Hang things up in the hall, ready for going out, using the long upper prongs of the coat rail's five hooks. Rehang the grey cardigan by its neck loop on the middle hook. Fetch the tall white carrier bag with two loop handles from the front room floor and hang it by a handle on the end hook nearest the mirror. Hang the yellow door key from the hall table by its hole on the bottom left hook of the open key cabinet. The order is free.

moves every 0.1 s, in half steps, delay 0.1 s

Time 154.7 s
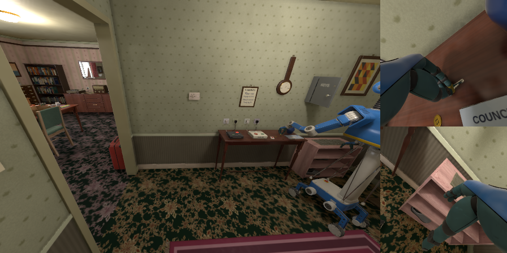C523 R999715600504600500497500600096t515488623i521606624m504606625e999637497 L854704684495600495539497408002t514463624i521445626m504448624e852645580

L498502495500486500500
L496502494500480500500
L496504494500472500500
L496504494500468500500
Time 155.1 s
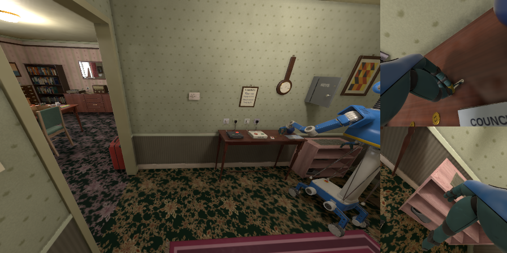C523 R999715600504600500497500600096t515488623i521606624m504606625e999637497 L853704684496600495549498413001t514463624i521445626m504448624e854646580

L496502494500468500500
L496502494500468500500
L496504494499468502500
L496504494499466502500
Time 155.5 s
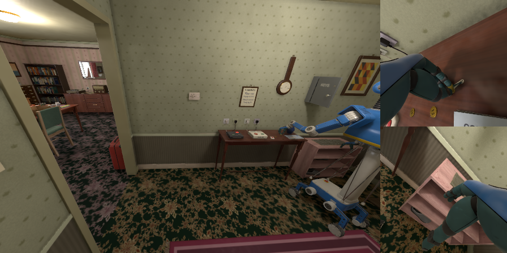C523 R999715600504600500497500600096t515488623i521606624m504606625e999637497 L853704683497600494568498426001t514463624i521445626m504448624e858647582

L494502494498466499500
L494502492498466499500
L494502494500468500500
L496504494500468500500
